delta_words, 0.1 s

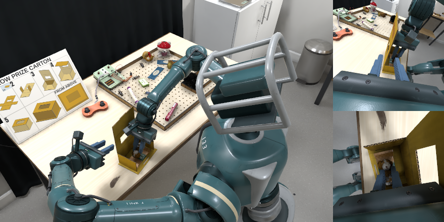R -122 914 723, -22 96 -19, -86 -9 50, 15. L -223 803 654, 47 42 77, 86 -2 -51, 30. Base. Camera 1712, 0 69 72, 100 1 0

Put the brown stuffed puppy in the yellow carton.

R left 1 down 14 away 1 tipaway 0 close 2 L right 0 B500500500
